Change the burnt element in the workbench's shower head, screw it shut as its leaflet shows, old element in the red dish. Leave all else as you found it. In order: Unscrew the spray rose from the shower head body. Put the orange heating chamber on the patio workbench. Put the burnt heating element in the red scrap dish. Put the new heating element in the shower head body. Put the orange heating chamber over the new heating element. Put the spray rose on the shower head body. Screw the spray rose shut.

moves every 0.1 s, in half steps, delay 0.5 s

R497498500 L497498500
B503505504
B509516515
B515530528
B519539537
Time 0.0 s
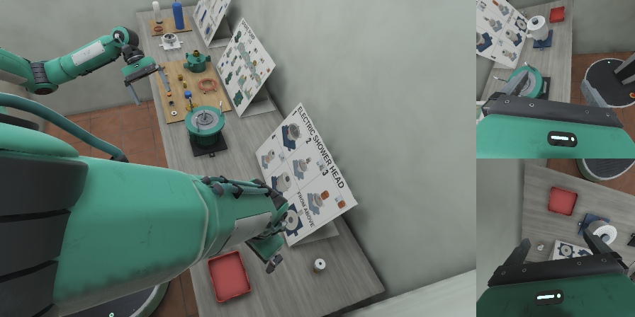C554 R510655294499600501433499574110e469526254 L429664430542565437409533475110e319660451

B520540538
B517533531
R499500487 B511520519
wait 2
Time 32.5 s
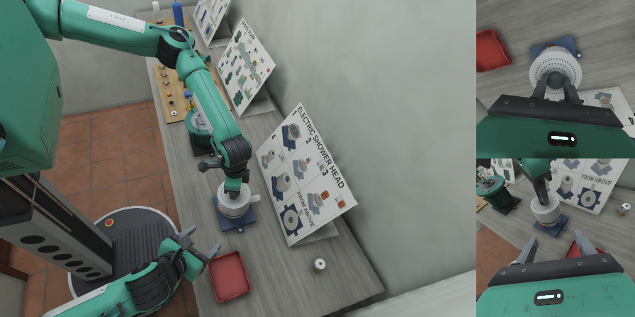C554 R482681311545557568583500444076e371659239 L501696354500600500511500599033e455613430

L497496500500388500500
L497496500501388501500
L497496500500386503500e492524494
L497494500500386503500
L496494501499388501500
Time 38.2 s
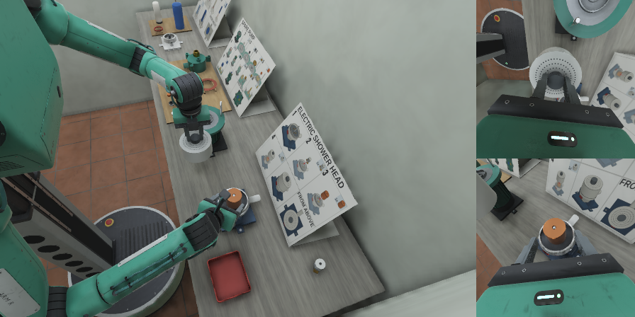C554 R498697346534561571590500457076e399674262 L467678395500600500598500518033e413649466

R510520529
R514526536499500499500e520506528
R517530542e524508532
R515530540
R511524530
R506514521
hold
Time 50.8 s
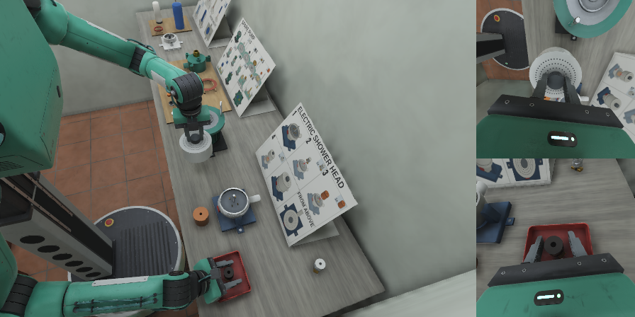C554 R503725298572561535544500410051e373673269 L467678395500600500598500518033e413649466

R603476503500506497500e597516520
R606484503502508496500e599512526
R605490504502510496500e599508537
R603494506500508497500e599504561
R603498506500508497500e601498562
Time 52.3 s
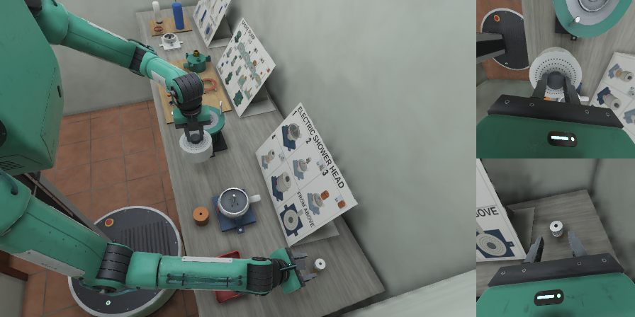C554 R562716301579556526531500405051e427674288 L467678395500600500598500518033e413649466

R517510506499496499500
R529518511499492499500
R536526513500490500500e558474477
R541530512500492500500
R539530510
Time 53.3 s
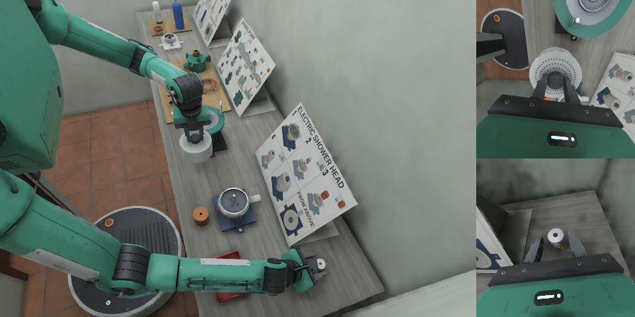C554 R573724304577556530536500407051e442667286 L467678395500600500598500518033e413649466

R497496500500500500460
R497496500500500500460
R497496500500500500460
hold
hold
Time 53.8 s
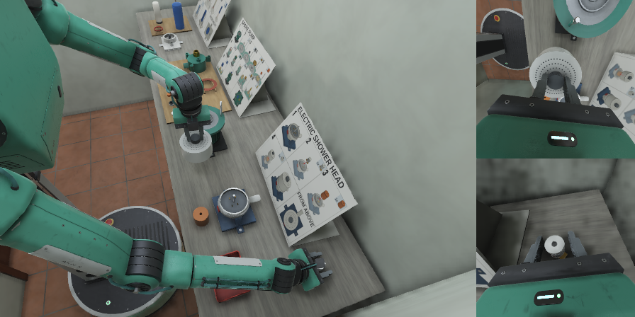C554 R577727306577556530536500407051e446665287 L467678395500600500598500518033e413649466

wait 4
R497494503
hold
hold
hold
R497484500
R494472500
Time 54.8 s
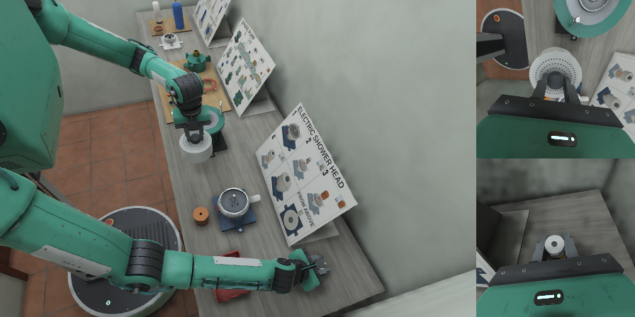C554 R577727306577556530536500407031e446665287 L467678395500600500598500518033e413649466

R480464499500496500500
R459460502500492500500
R436452513501488499500
R417446525501482499500e423530473
R408446536500478500500e424526467
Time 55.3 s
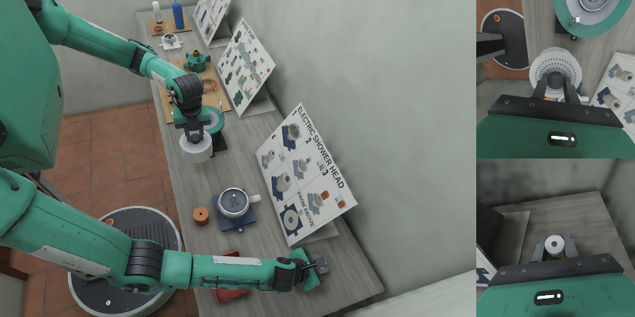C554 R576724306577556530536500407031e444665287 L467678395500600500598500518033e413649466

R405450544500476500500e429520470
R406454551500474500500e436514472
R407456555501472499500
R405458560503470500500
R405460562501470501500
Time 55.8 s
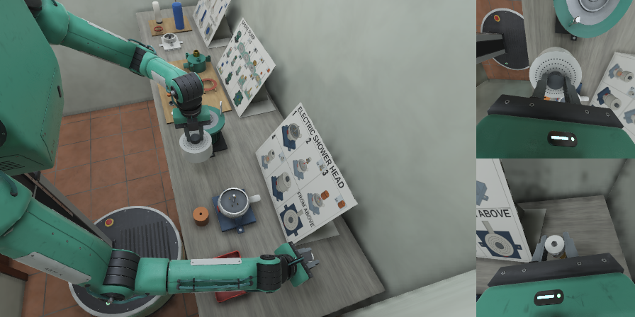C554 R559712310573556539548499412031e426673281 L467678395500600500598500518033e413649466

R407460567500470500500
R408464568500470500500
R409468570500472500500e470500482
R412470573501472501500
R413474577503472500500
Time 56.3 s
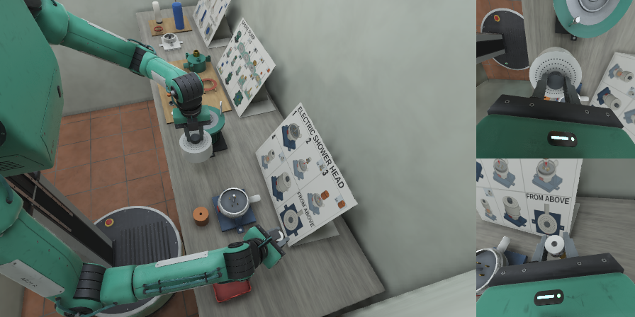C554 R534700324561556556567500426031e410676275 L467678395500600500598500518033e413649466

R420478581501474499500
R437494585500480500500
R460508580500484500500
R488516555501488501500
R507516526500492500500
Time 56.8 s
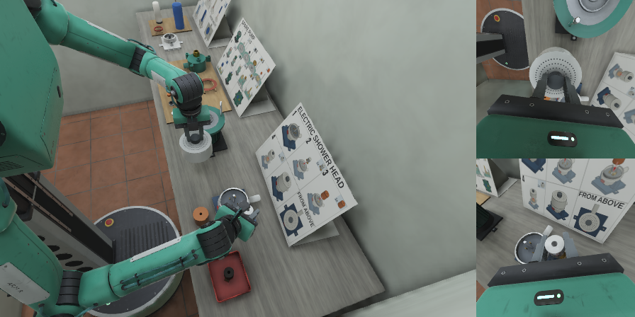C554 R509691345544556571585500447031e400676271 L467678395500600500598500518033e413649466

R510510507
hold
hold
hold
R497498500
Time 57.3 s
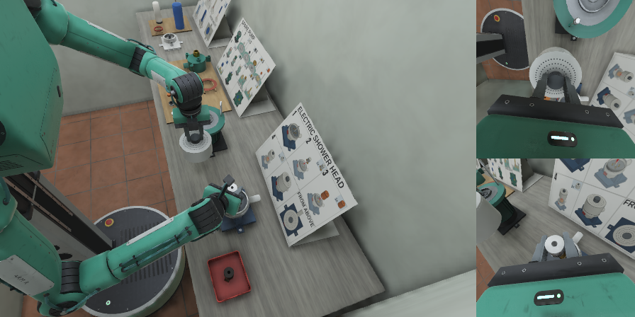C554 R504694359536556575590500457031e401678277 L467678395500600500598500518033e413649466

hold
hold
R499500499
hold
hold
hold
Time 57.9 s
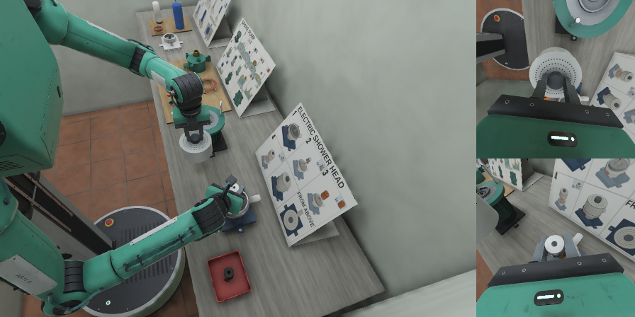C554 R504694359536556575590500457031e401678277 L467678395500600500598500518033e413649466

R497500500
R497504500
R499506501
R499504501
hold
R497502500
hold
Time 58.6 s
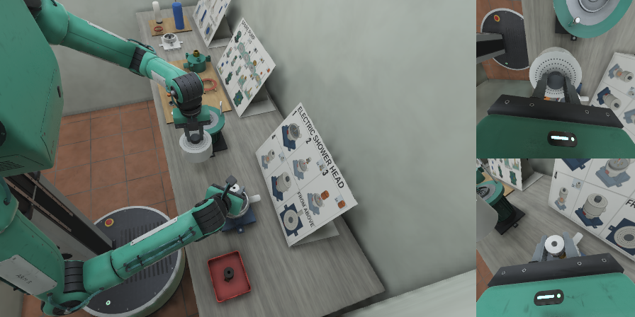C554 R504695359536556575590500457031e401678277 L467678395500600500598500518033e413649466

R497502500
R499504499
R499508499
R499510499
R497510500
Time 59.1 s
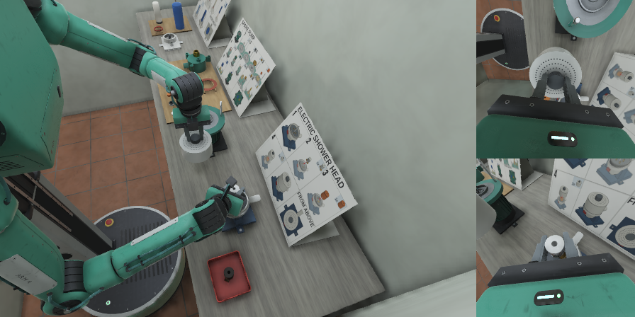C554 R504696360536556575590500457031e401678277 L467678395500600500598500518033e413649466

R497510500
R497510500
R497510500
R497510500
R499510499
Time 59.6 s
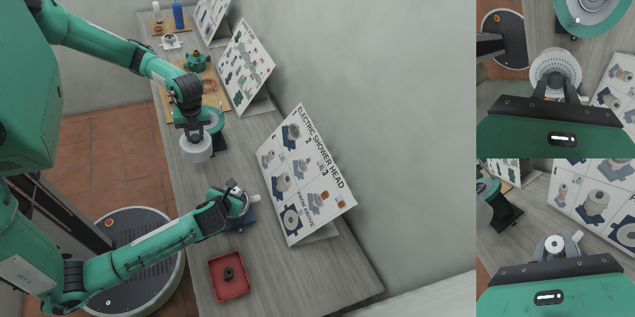C554 R504699359536556575590500457031e401678277 L467678395500600500598500518033e413649466

R499508499
R499508499
R497510500
R499510501
R499510501
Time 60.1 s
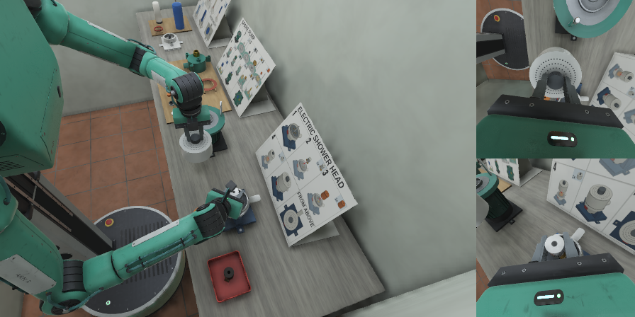C554 R504703359536556575590500457031e400678278 L467678395500600500598500518033e413649466

R499508499
R499510499
R499510499
R497510500
R497510500
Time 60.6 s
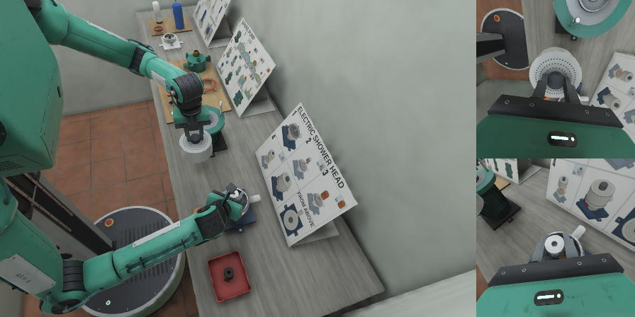C554 R504705360536556575590500457031e400678278 L467678395500600500598500518033e413649466

R497508500
R499508499e509498495
R499510499
R499498499
hold
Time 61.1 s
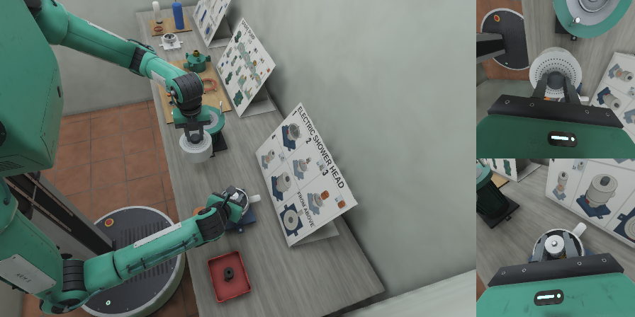C554 R504709359536556575590500457031e400678278 L467678395500600500598500518033e413649466

hold
hold
hold
hold
R497498500500500500520
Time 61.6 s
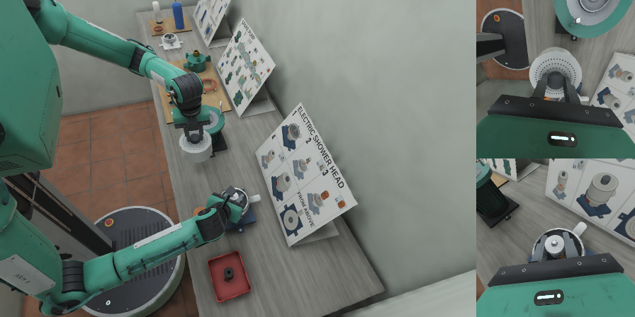C554 R504709359536556575590500457031e400678277 L467678395500600500598500518033e413649466

hold
hold
hold
R499496499
R497486497
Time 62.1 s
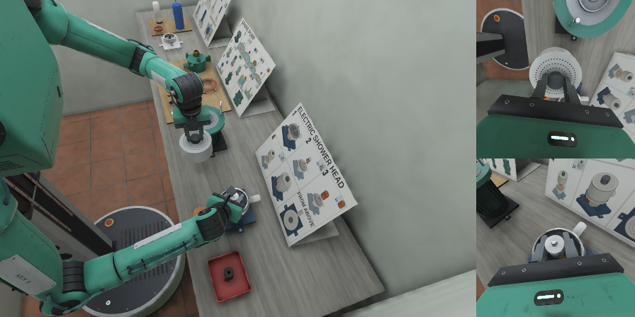C554 R504709359536556575590500457036e400678277 L467678395500600500598500518033e413649466

R495472494
R492450491
R486432488
R471426478499500501500
R453438467497500503508
R434468455496500501500
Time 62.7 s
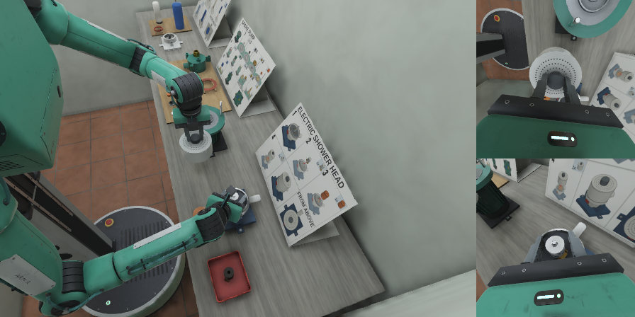C554 R503705358536556575590500457051e400677277 L467678395500600500598500518033e413649466

R421502450496498501509
R420530448
R424546453499500501509
R430558459497500503500
R435564465
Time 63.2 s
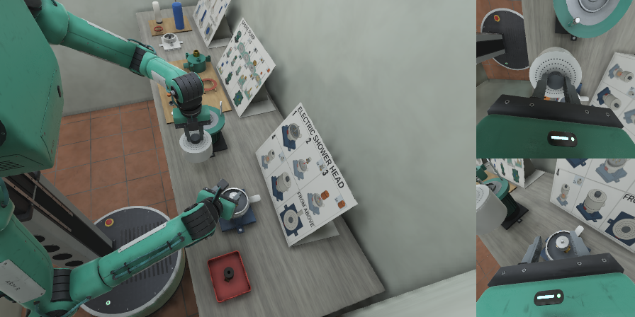C554 R492691350535558573590500457067e393676270 L467678395500600500598500518033e413649466

R445566472496500501500
R457562480
R475546493
R490530501
R496512504
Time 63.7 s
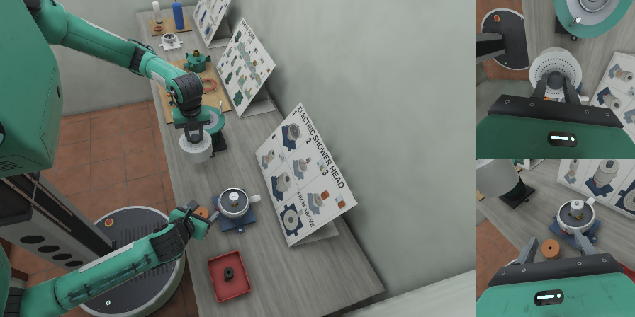C554 R475704339534560572590500457076e372670259 L467678395500600500598500518033e413649466

R499502501
hold
hold
R501504507
R506510516
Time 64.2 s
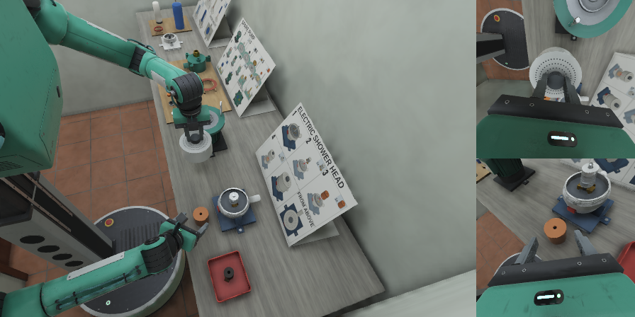C554 R469715337534561571590500457076e367668259 L467678395500600500598500518033e413649466

R512520527
R517528536
R518530540
R517530539
R511524530
R508514520
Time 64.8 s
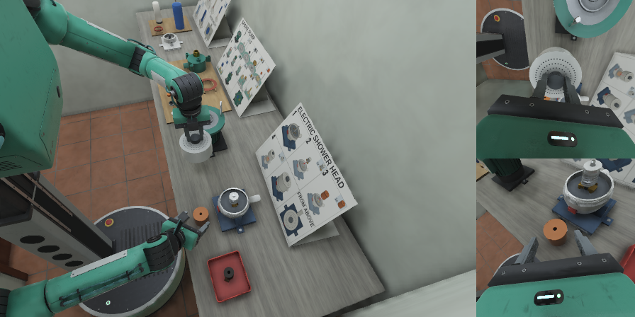C554 R471718342534561571590500457076e369670262 L467678395500600500598500518033e413649466

R502506509
hold
hold
R497498500500500500460
R497498500500500500460
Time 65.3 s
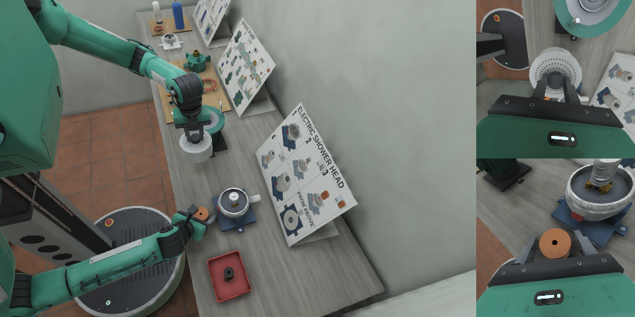C554 R475724349534561571590500457076e374674269 L467678395500600500598500518033e413649466

R499498501500500500460
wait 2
R499498499500500500460
R499498499500500500490
R499498499500500500490
R497498500500500500490
hold
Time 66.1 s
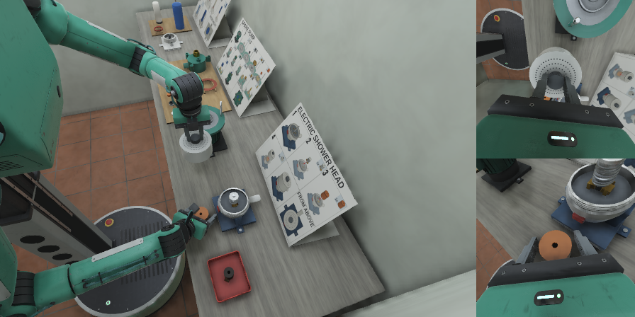C554 R475724350534561571590500457053e374674270 L467678395500600500598500518033e413649466

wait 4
R499486499
R500470500
R504446502
R510422505
R524408508e527506503
R539404513
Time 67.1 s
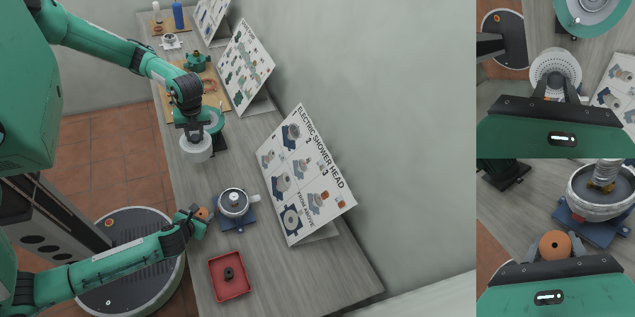C554 R475723350534562571590500457053e374674270 L467678395500600500598500518033e413649466

R552410518
R563418521
R573430526
R580446527
R573482526
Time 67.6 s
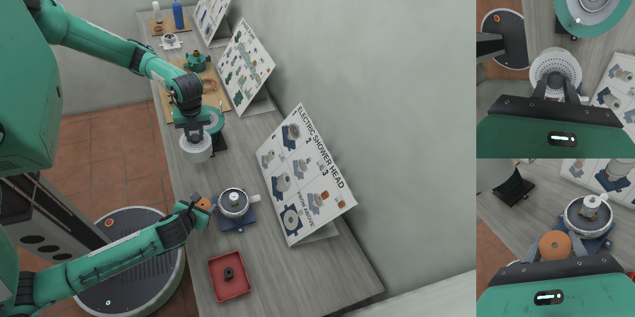C554 R480704351534562571590500457053e378675271 L467678395500600500598500518033e413649466

R557518518
R531538510e527500508
R508544503
R499544499
R496542498
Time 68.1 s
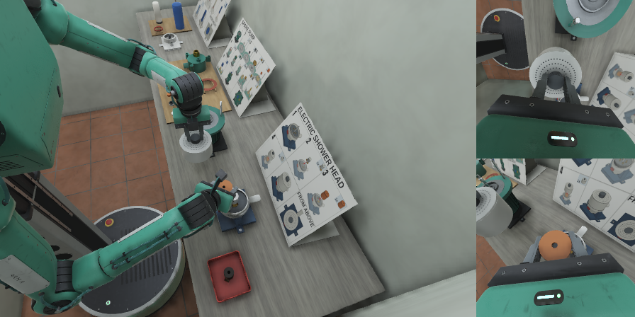C554 R501690359533562571591500458053e400678279 L467678395500600500598500518033e413649466

R497536500
R499528499
R499514499
hold
hold
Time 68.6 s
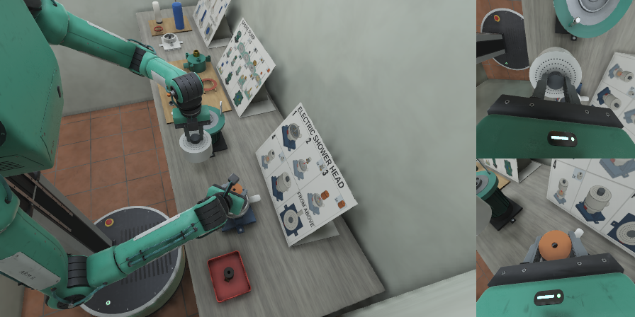C554 R504700359534561571591500458053e402678281 L467678395500600500598500518033e413649466

R497500500
R497502500
R497506500
R497508500
R499508499
R499508499
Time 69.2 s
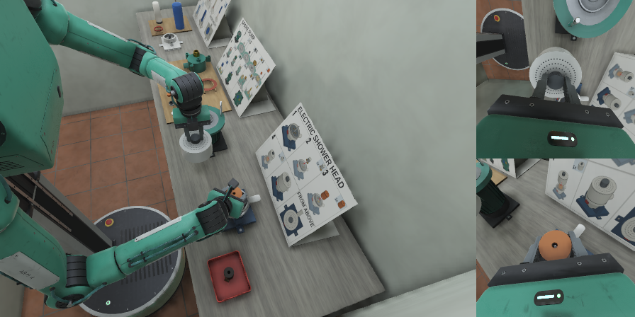C554 R504704359534562571590500457053e401678281 L467678395500600500598500518033e413649466

R499508499
R497508500
R497510500
R497498500
hold
